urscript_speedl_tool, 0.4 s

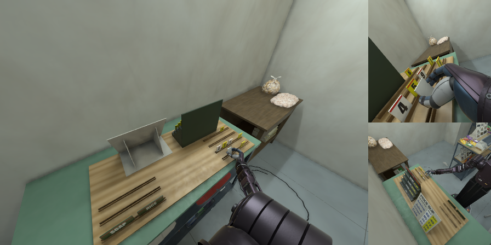R 294 634 497, -51 33 80, 84 -1 54, 31, tips 13 16 105, 19 60 105, 6 60 105, -9 36 47, -18 35 43. Base. Camera 684, 0 63 78, 100 0 0

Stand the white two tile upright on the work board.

speedl(in_tool([-0.012, 0.001, 0.003, 0.00, 0.00, 0.00]), a=5)
rq_move(202)
set_thumb([-0.003, -0.001, 0.001])
set_index([0.000, 0.000, 0.000])
set_middle([0.000, 0.000, 0.000])
set_ring([0.000, 0.000, 0.000])
set_little([0.000, 0.000, 0.000])
set_base([0.000, 0.000, 0.000])
